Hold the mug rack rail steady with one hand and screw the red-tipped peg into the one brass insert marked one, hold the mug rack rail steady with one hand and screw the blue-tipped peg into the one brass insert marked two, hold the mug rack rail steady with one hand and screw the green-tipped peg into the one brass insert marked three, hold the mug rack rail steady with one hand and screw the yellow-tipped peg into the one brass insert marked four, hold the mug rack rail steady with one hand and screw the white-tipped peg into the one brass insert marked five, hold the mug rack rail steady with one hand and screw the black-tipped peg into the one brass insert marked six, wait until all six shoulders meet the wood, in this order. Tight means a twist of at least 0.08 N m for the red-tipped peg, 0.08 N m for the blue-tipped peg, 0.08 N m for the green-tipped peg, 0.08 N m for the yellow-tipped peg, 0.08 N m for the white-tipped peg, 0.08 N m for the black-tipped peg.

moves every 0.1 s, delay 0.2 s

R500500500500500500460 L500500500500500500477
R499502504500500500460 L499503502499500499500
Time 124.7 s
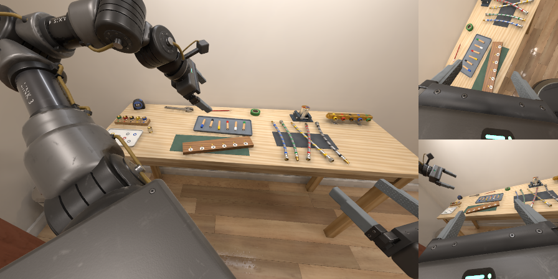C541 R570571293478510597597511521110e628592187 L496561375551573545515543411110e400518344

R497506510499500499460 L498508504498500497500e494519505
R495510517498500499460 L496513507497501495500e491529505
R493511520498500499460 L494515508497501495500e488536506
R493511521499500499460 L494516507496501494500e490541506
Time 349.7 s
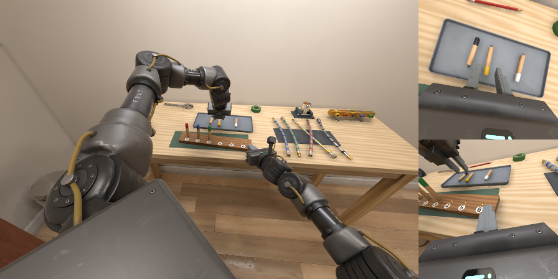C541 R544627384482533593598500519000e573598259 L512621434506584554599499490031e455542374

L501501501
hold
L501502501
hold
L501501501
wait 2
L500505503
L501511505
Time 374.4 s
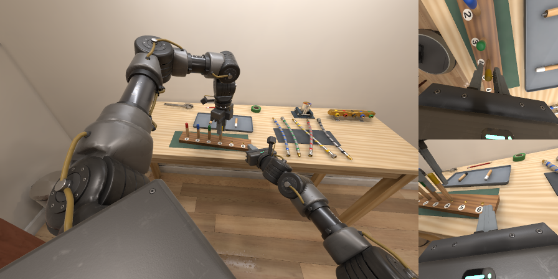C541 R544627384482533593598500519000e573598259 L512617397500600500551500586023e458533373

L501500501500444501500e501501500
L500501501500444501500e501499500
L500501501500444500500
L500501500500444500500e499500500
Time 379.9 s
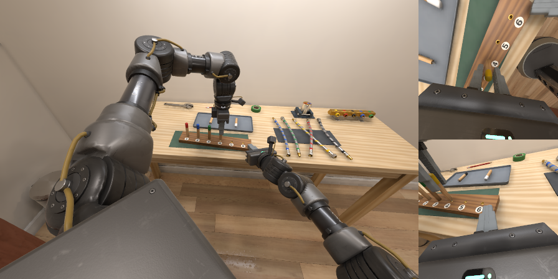C541 R544627384482533593598500519000e573597259 L512617397500600499501499400023e459533373

L501500501500444501500e501500500
L500501501500444501500e500497499
L500501501500444500500
L500501501500444500500e500503501
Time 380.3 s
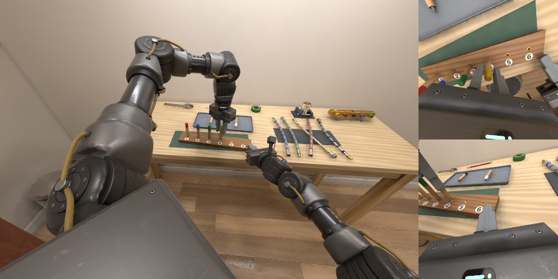C541 R544627384482533593598500519000e573597259 L512617397500600499581500442023e459533373

L500501501500443501500e500500500
L501501500500444501500
L501501500500444500500e500500500
L500501501500444500500e500496499
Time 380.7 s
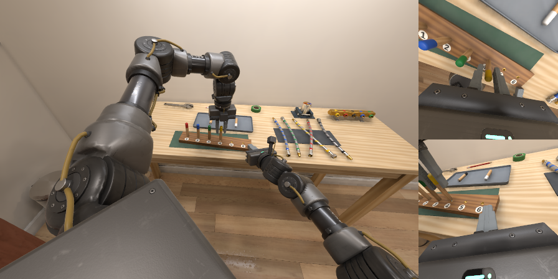C541 R544627384482533593598500519000e573597259 L512617397500600499598500520023e459533372

L500500501500444500500
L500501501500443501500e501503501
L500501501500443501500e501500500
L501500501500444500500
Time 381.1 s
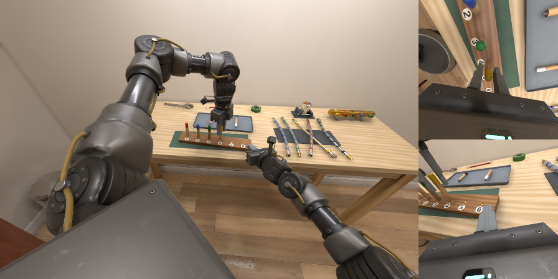C541 R544627384482533593598500519000e573597259 L512617397500600500560500580023e459533372

L501500500500444500500e499501500
L500501500500444500500e500496499
L501501501500444500500
L501501501500444500500
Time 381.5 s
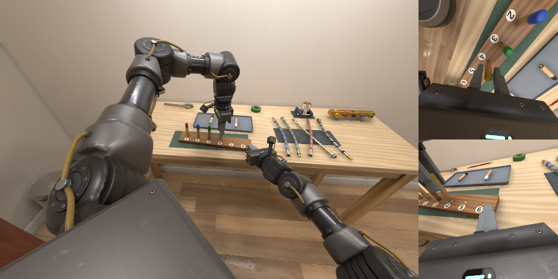C541 R544627384482533593598500519000e573597259 L512617397500600500471500596023e459534373

L500502501500443500500e501500500
L500501501500447500493
L500500500500466500500
L500501500499490500500
